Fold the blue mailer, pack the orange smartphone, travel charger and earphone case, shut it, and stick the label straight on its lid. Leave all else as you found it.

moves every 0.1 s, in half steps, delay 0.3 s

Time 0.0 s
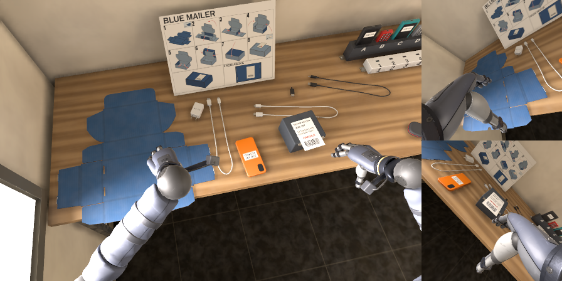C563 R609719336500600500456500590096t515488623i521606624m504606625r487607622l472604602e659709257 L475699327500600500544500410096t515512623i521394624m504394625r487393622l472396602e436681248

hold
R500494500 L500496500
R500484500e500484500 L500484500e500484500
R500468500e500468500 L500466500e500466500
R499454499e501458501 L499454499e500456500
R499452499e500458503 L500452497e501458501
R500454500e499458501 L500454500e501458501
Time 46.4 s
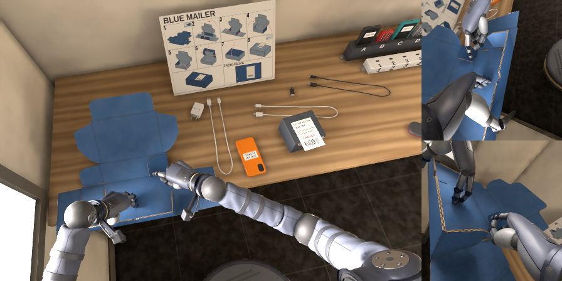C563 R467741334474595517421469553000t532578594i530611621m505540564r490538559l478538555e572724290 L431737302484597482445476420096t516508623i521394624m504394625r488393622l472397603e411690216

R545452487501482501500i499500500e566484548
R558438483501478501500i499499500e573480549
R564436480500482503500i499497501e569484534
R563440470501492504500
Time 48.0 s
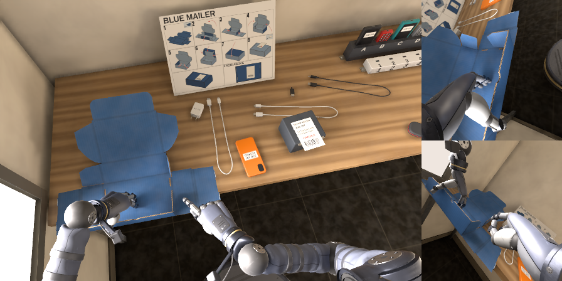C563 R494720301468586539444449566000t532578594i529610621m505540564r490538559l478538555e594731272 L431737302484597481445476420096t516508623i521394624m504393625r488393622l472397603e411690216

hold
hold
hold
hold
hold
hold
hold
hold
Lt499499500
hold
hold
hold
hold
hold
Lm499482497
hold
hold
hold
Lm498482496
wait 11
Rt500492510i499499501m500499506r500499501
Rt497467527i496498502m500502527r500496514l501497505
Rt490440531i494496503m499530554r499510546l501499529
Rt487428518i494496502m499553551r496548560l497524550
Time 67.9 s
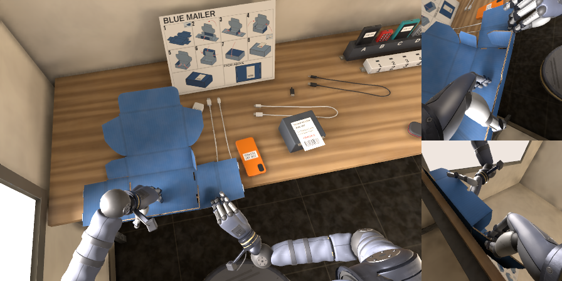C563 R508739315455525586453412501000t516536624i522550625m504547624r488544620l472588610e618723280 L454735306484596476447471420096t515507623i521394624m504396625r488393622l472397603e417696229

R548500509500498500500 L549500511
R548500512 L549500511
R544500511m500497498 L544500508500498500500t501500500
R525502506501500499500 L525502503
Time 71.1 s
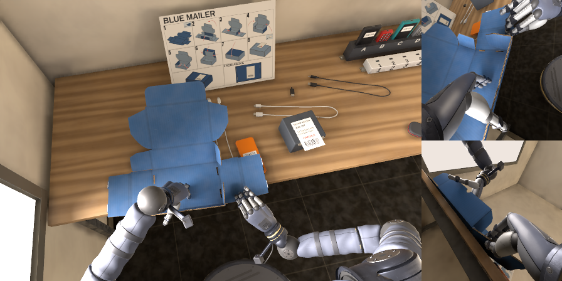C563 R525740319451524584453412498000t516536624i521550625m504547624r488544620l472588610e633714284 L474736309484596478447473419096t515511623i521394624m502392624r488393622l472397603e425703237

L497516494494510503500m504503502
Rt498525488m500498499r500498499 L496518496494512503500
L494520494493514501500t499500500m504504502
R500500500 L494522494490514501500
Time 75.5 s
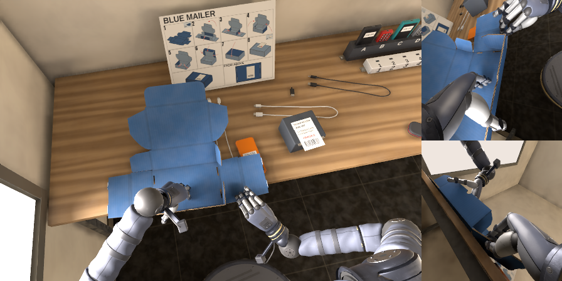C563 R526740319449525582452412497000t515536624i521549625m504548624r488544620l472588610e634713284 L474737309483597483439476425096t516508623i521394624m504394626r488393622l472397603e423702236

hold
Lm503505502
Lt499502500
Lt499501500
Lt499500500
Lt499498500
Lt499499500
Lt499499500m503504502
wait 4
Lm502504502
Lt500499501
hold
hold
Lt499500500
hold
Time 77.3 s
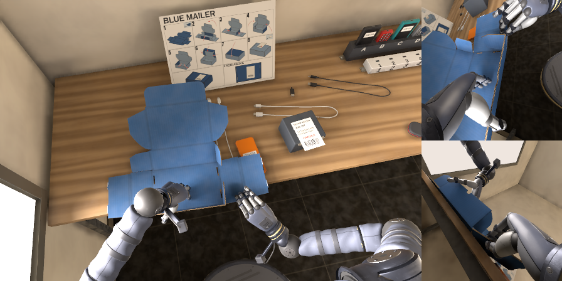C563 R526740319449525582452412497000t515536624i521549625m504548624r488544620l472588610e634713284 L473737309483597483439476425096t516508624i521394624m504394625r488393622l472397603e423702236

hold
hold
Lt500499500
Lm503504502
Lm503504501
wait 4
Lm503505503
hold
R500500503500498500500 L497522491487504504500
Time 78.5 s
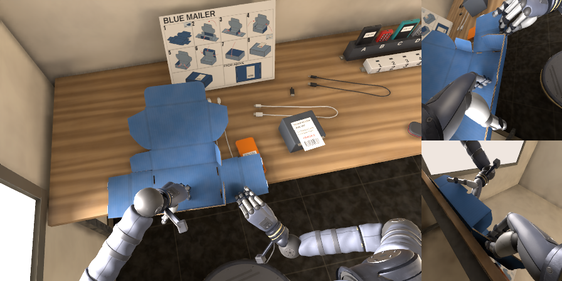C563 R526740319449525582452412497000t515536624i521549625m504548624r488544620l472588610e634713284 L473737309483597483439476425096t516508623i521394624m504393624r488393622l472397603e423702236

R501500507500496500500 L496522490487506504500
R501500510500494500500 L496522490487506504500
R500500511500494500500 L494524491487508504500
R501500513500494500500t498525489m500498499r501497498 L494524491489508505500
R500500514500494500500 L494524491489508505500m504506503
R500500517500494500500 L494524491487508504500
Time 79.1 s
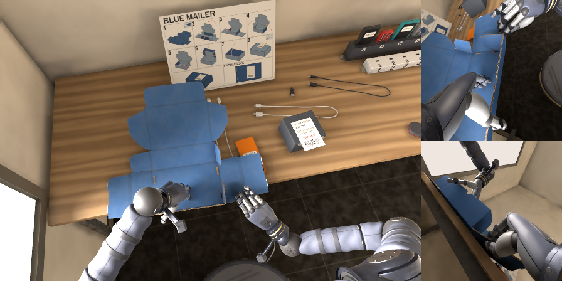C563 R526740320446525581453412495000t516536624i521549625m504548624r488544620l472588610e635711286 L473737309483597483437476427096t516508623i521394624m503393625r488393622l472397603e423702236

R500500517 L494524491487508504500
R500500514500496500500 Lm504507503
hold
L497524489487504504500m504508503
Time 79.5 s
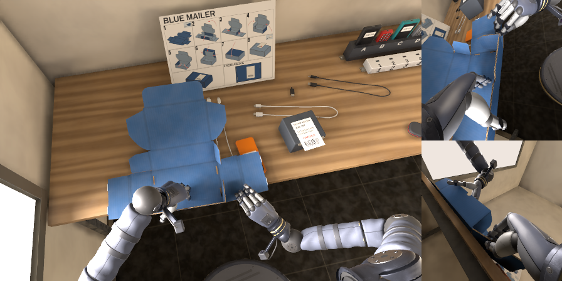C563 R526740321443524578453412493000t516536624i521549625m504548624r488543619l472588610e635710288 L473737310482597484434476429096t516508623i521394624m503392625r488393622l472397603e423701237

hold
hold
Lm505509502
Lt499500500
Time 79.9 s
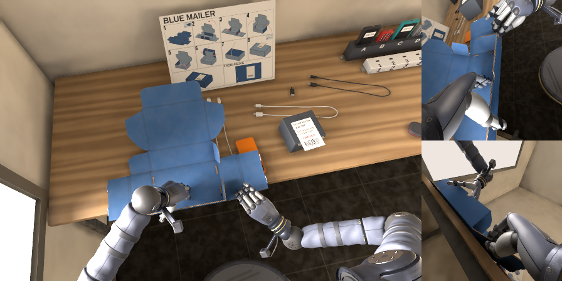C563 R526740322442524578453412493000t516536624i521549625m504548624r488543619l472588610e635710288 L472737310482597485432476430096t516508623i521394624m503392625r488393622l472397603e423701236

hold
Lm505509502
L496524490
hold
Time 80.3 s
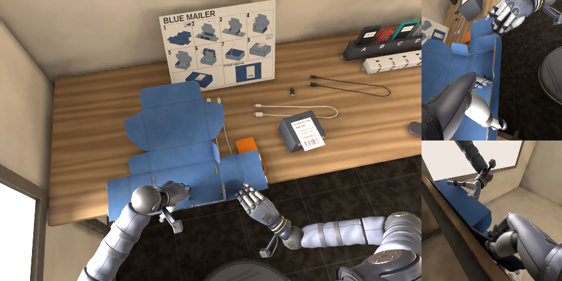C563 R526740322442524578453412493000t516536624i521549625m504548624r488543619l472588610e635710288 L473737310482597484432476430096t516508623i521394624m503393625r488393622l472397603e423701237

Lm505509503
Lt498500500
hold
hold
Rm501497498r501498499 Lm503507502
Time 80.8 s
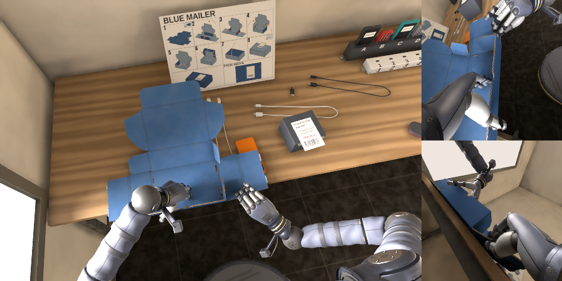C563 R526740322442524578453412493000t516536624i521549625m504548624r488543619l472588610e635710288 L473737310482597484432476430096t516508623i521394624m505394625r488393622l472397603e423701237

Lt499499500
Lm502506502
Rm500498499r500499499
Lm501505502
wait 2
Lt500500499m501504502
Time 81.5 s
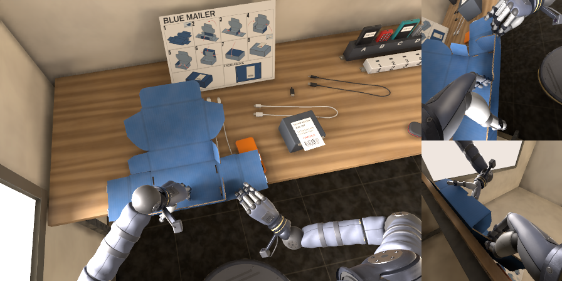C563 R526740322442524578453412493000t516536624i521550625m505548624r489544619l472588610e635710288 L473737310482597484432476431096t515508623i521394624m505395625r488393622l472397603e423701237

R499500504 Lt500500499
Lt501500500m501503502
Lt500499501
hold
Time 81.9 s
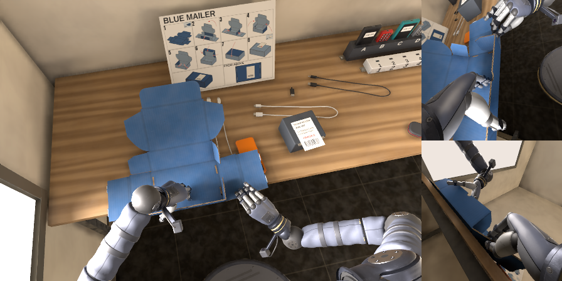C563 R526740322442524578453412493000t516536624i521549625m504548624r488544619l472588610e635710288 L473737309482597484432476431096t515508623i521394624m505395625r488393622l472397603e423701237

Lm501503502
Lm501502502
hold
Lt499500500
hold
Lm500502502
hold
Lm500501502
hold
hold
hold
hold
Ri498480490r500499500 Lm501500502
hold
hold
hold
hold
hold
hold
Lm500499501
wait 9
Lm500498502
Lt500499500
hold
Lm500498501
hold
Lt500501500
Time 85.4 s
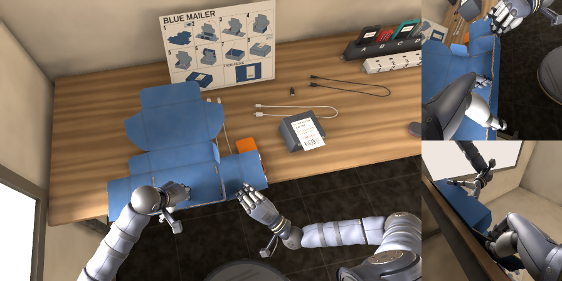C563 R526740322442524578453412493000t515536624i520549625m504548624r488544620l472588610e635710288 L473737309482597484432476431096t516508623i521394624m504394625r488393622l472397603e423701237

hold
hold
Lm501498501
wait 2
R498500507
R500500511499496499500
R500500514499494499500
R500500514500494500500 Lm501498501
R500500511
Lt499500500m501499501
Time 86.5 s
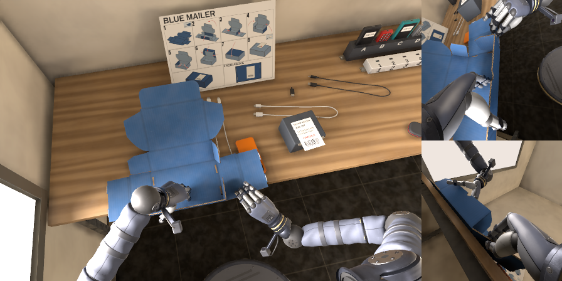C563 R526740323440525576453412492000t515536624i520549625m504548624r488544620l472588610e636709289 L472737309482597484432476431096t516508623i521394624m504393625r488393622l472397603e423701237

hold
hold
hold
Lt499499500m502500502
hold
Lm502501502
hold
hold
hold
Lm502501502
Lm502502502
hold
Lm503502502
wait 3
Lm502503502
hold
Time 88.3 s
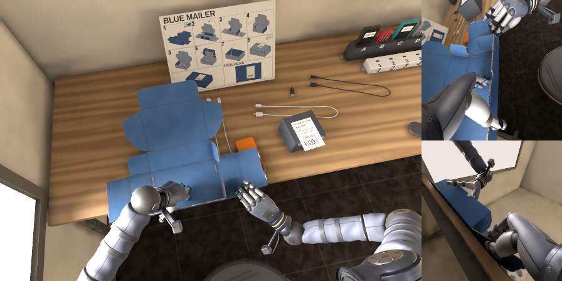C563 R526740324439525575454412491000t515536624i520549625m504548624r488544620l472588610e636708290 L472737309482597484432476431096t515508623i521394624m504393625r488393622l472397603e423701237

hold
hold
Lm503503502
hold
hold
Lm503504502
Lt500500499
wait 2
Lt500499501
hold
Lm502504503
hold
Lt499499500
L497524491t499500500
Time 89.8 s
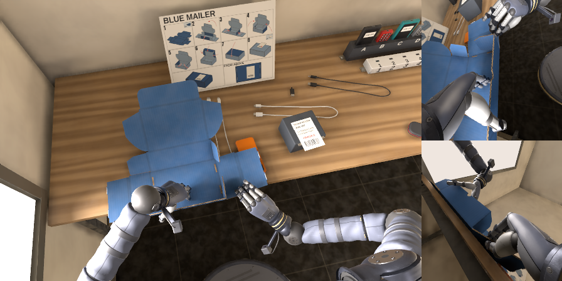C563 R526740324439525575454412491000t515536624i520549625m504548624r488544620l472588610e636708290 L472737309482597484432476431096t516508624i521394624m504393625r488393622l472397603e423701237

Lm502505502
hold
Lt499500500
hold
hold
hold
Lt498499500
hold
Rt497524490i498481491r500498499
hold
hold
Lt500499500
hold
Lm503504501
hold
hold
hold
hold
Lm503505503
Lt500499500
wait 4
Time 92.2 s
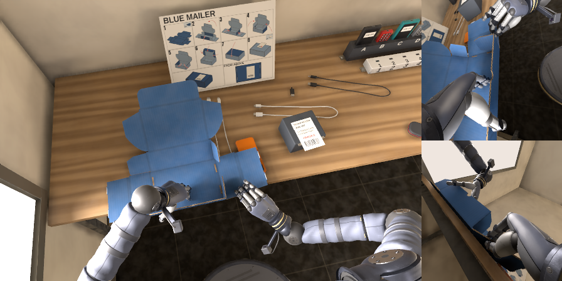C563 R526739324439525576454412492000t516536624i522549625m504548624r488544620l472588610e636708290 L473737310482597484432476431096t516507623i521394624m504393625r488393622l472397603e423701237

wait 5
Rt498522491i497483492m500499500r501498499
Rt499510497i498492497r500499500
Rt500499500i500501500m500501500r500501500
Rt500498500i501502501m500502500r500502500l500502499
Rt499498500i501503501m500503500r500504500l500503499
Rt499498499i500505501m500504500r499505500l500504499
Rt499492500i500515501m500513501r499516501l500509497
Rt499482499i500520500m500516500r497525503l500510496 Lm502505503
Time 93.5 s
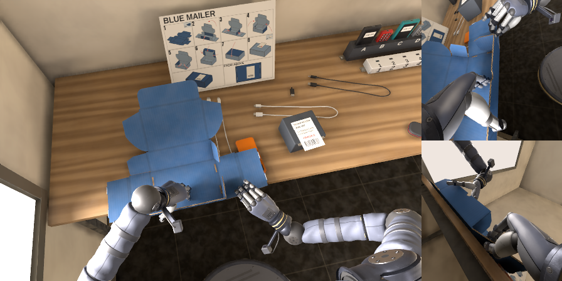C563 R526739324439525576454412491003t516532624i522550626m504550624r488546619l472588610e636708290 L473737310482597484432476431096t516507623i521394624m504394625r488393622l472397603e423701237

Rt499477499i500522499m500518500r499525502
Rt500487500i499516499m500516501l501504498
Rt500499500i499508499l501504498
Rt500506501r501503500l501504498
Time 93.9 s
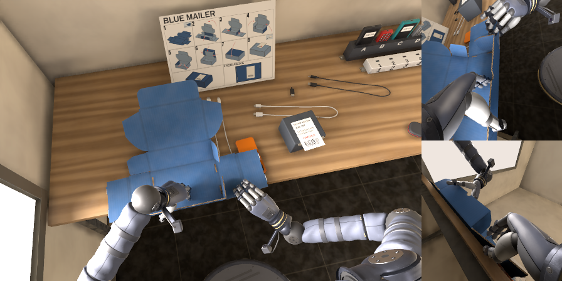C563 R526739324439525576454412491038t515515624i522570626m504567624r486570622l471598606e636708290 L473737310482597484432476431096t516507623i521394624m504394626r488393622l472397603e423701237

Rm500502500r501502500l501502499 Lm503504502
Rl500499500
Rl500497502
R499502501499502501500l500496502
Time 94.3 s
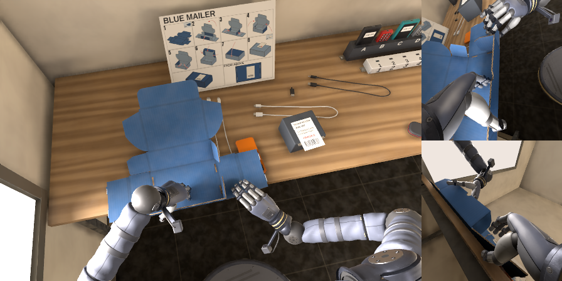C563 R526739324439525575454412491047t515515624i521578625m504577626r487577622l472602603e636708290 L473737310482597484432476431096t516507623i521394624m504394626r488393622l472397603e423701237

R499502499500504503500l500496502
R499502499499506504500l501495502 Lm502503502
R500502497499508504500l501495502
R499502496499510504500l500496502
R500504494497510506500l500495502
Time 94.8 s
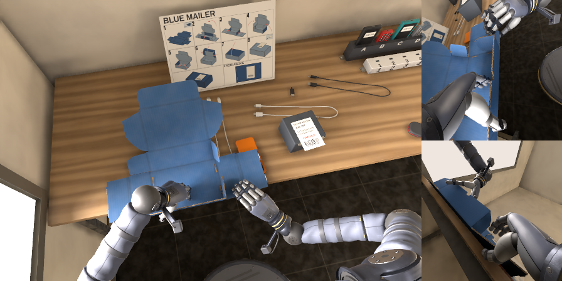C563 R526740324440524577455411492047t515516625i521578625m504578625r487578622l472597606e635709289 L473737310482597484432476431096t516507623i521394624m504394626r488393622l472397603e423701237

R500504494497510506500l500495501
R499502496497510506500l500494501
R500502494497510506500l500494500
R502504493499510504500l500493500 Lm503503501
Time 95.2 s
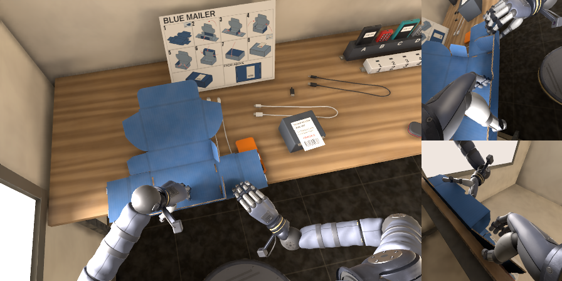C563 R526740323445523580458409497047t515516625i521578625m504578625r487578622l472591609e633712286 L473737310482597484432476431096t516507623i521394624m504394626r488393622l472397603e423701237

R505500482500506503500
R506496466500504503500
R508486462496510507500l500499500
R505476470491522511500
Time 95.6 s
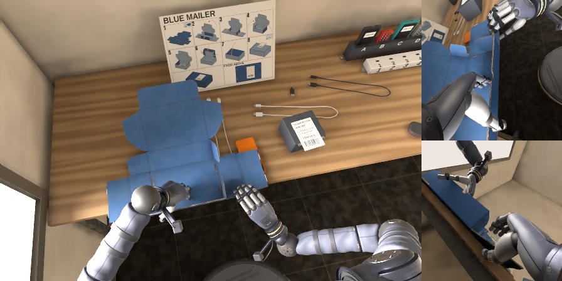C563 R527740321450522584461408501047t515516625i521578625m504578625r487578622l472582609e632715283 L473737310482597484432476431096t516507623i521394624m504394625r488393622l472397603e423701237

R502460484486536517500
R499448499480548522500
R497444517474550522500e446542452
R494446531470544518500 Lm502503503
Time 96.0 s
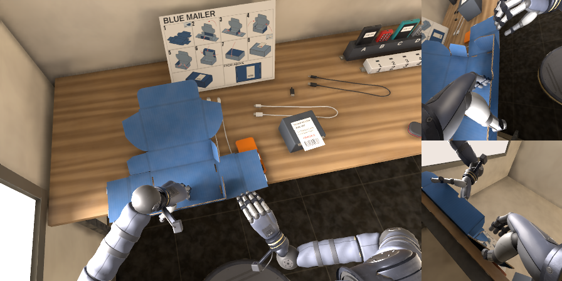C563 R529736314459523588468406510047t515516625i521578625m504578625r487578622l472580609e630719275 L473737310482597484432476431096t516507623i521394624m504394625r488393622l472397603e423701237

R489452555466528511500
R486460578460510502500
R483468592458492494500e488494548
R483472594456480489500e502480574
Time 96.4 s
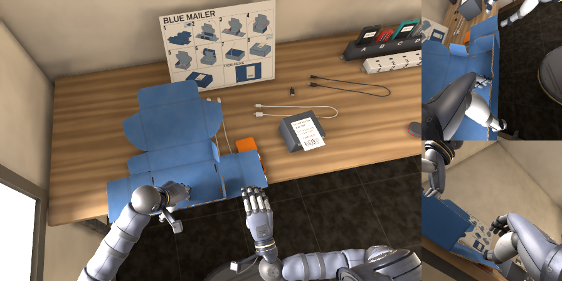C563 R529725319486538591490408537047t515516625i521578625m504578625r487578622l472580609e619727267 L473737309482597484432476431096t516507623i521394624m504393625r488393622l472397603e423701237

R487476585458470485500e520464587
R493480571461462482500e538448594
R498484558464458480500e549430597
R501486550466456480500e552414594 Lm503503502
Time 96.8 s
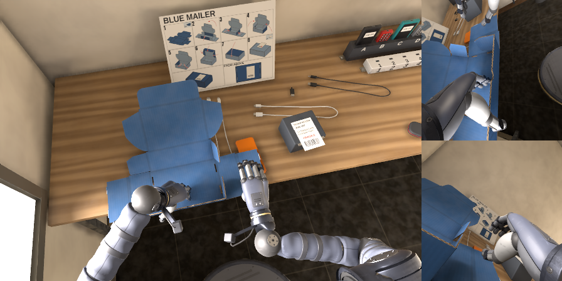C563 R526719337483566573482425563047t515516625i521578625m504578625r487578622l472580609e618723281 L473737310482597484432476431096t516507623i521394624m504394625r488393622l472397603e423701237

R504488544468454478500
R505492543468452478500
R505494543469454483500
R502500534470452490500
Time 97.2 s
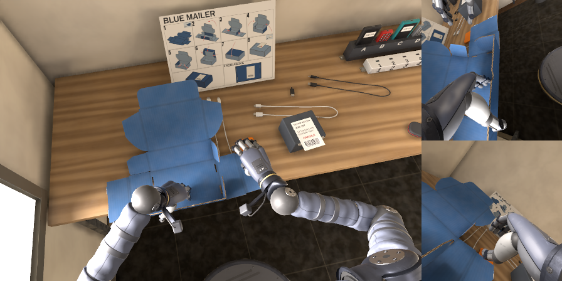C563 R525716348476585546451448570047t515516625i521578625m504578625r487578622l472580609e628706301 L473737310482597484432476431096t516507623i521394624m504394625r488393622l472397603e423701236

R501508524475450497500 Lt499500501
R500516517477450505500
R498524510480450511500e498492507 Lm502503501
R497528506481450515500e483524500 Lt499499500
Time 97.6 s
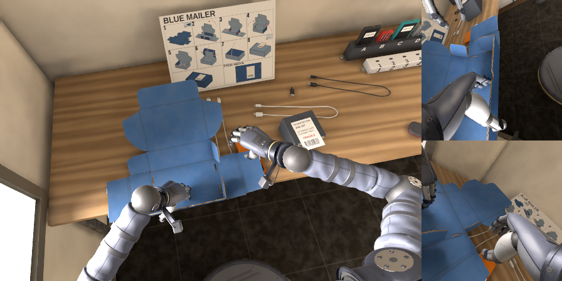C563 R525716353475595516422470555047t515516625i521578625m504578625r487578622l472580609e634688312 L473737310482597484432476431096t516507623i521394624m504394625r488393622l472397603e423701236

R494534500480448519500
R490534498481444521500 Lm503503502
R489534497481442521500
R489530494483448520500
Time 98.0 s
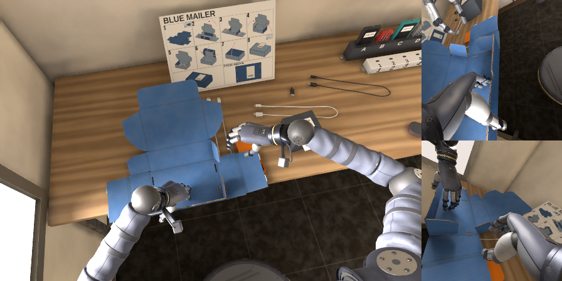C563 R525721353465593490409468526047t515516625i521578625m504578625r487578622l472580609e630690313 L473737309482597484432476431096t515508624i521394624m504393625r488393622l472397603e423701237

R493516496490470513500
R497506500
Lm502503503
hold
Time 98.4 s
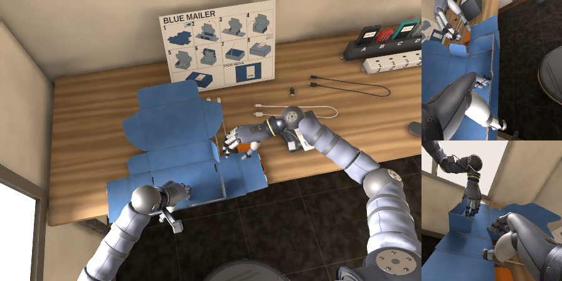C563 R522727351460584464410456496047t515516625i521578625m504578625r487578622l472580609e617697316 L473737310482597484432476431096t515508623i521394624m504394625r488393622l472397603e423701237

hold
hold
R499502504
hold
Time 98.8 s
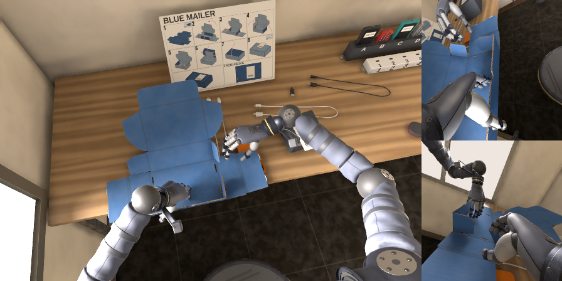C563 R522727350460584463411455495047t515516625i521578625m504578625r487578622l472580609e616697316 L473737310482597484432476431096t515508623i521394624m504394625r488393622l472397603e423701237

R497502503
hold
hold
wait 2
Lm502502502
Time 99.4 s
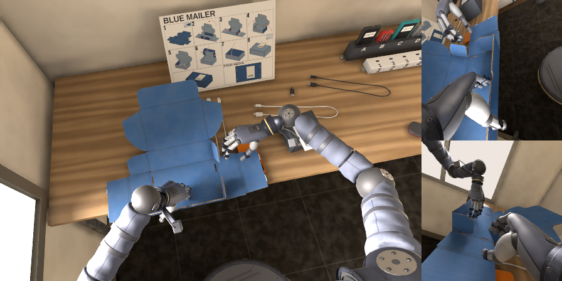C563 R522727351460584463411455495047t515516625i521578625m504578625r487578622l472580609e616697316 L473737310482597484432476431096t515508623i521394624m504394625r488393622l472397603e423701237

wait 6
Lt500500499
hold
hold
Lm502502501
hold
hold
hold
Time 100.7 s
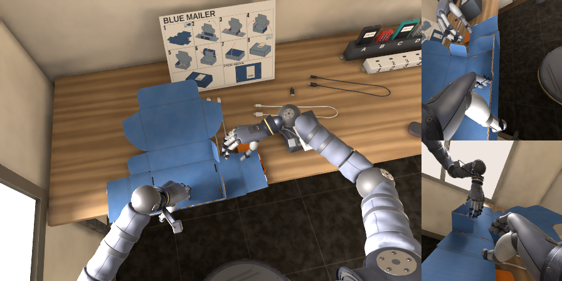C563 R522727351460584463411455495047t515516625i521578625m504578625r487578622l472580609e616697316 L473737310482597484432476431096t516508623i521394624m504394625r488393622l472397603e423701237

hold
Lm503502502
hold
hold
Lm503502503
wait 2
Lt499500500
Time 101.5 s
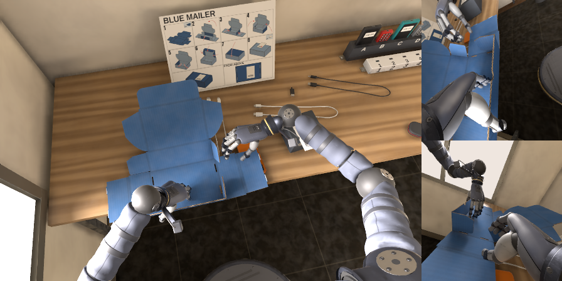C563 R522727351460584463411455495047t515516625i521578625m504578625r487578622l472580609e616697316 L473737309482597484432476431096t516508623i521394624m504393625r488393622l472397603e423701237

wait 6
Lm502502501
hold
Rt504502500i500504500m500501500
Rt528515498i501520499m499513502r500505501l500501500
Rt549538486i503540491m499539500r499517500l497509498
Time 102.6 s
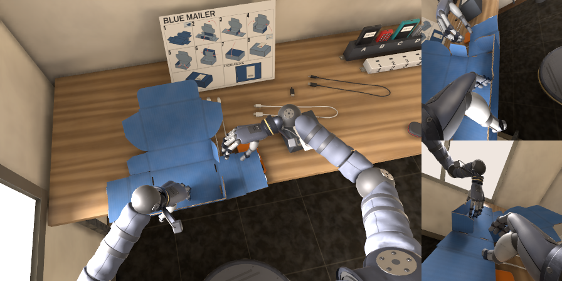C563 R522727351460584463411455495047t515516625i521578625m504578625r487578622l472580609e616697316 L473737310482597484432476431096t516508623i521394624m504394625r488393622l472397603e423701237

Rt547557469i505554476m500559488r497547491l494518495
Rt519565457m501556476r496551483l490532485
Rt492552463m501534478r497542477l491531481 Lt499500500
Rt485529479i501507493l495518487
